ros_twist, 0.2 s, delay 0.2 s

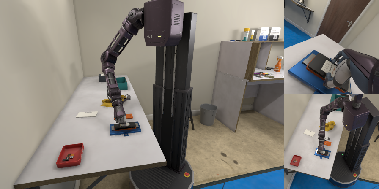R 316 -57 787, -5 24 -97, 64 75 16, 20, tips 14 16 91, 14 60 92, 6 37 53, -9 35 47, -18 35 43. Base. Camera 858 509 1257, -73 -59 -34, -63 78 -1

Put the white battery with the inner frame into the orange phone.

twist: {linear: {x: -0.006, y: -0.008, z: -0.001}, angular: {x: 0.00, y: 0.00, z: 0.00}}
gripper: {position: 0.004}
thumb: {thumb_x: 0.000, thumb_y: 0.000, thumb_z: 0.000}
index: {index_x: 0.000, index_y: 0.000, index_z: 0.000}
middle: {middle_x: 0.000, middle_y: 0.000, middle_z: 0.000}
ring: {ring_x: 0.000, ring_y: 0.000, ring_z: 0.000}
little: {little_x: 0.000, little_y: 0.000, little_z: 0.000}
cmd_vel: {linear: {x: 0.000, y: 0.000}, angular: {z: 0.00}}
